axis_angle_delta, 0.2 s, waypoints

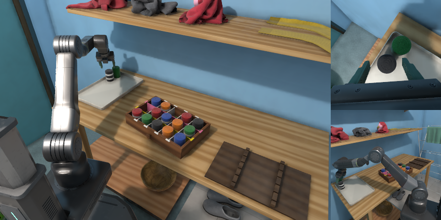R 809 168 115, 40 15 -91, 34 -94 0, 74. Base. Camera -441 -540 768, 78 19 -60, 24 -97 1

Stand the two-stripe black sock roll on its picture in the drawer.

position: 0.0 0.0 -0.2
base: 0.0 0.0 0.0
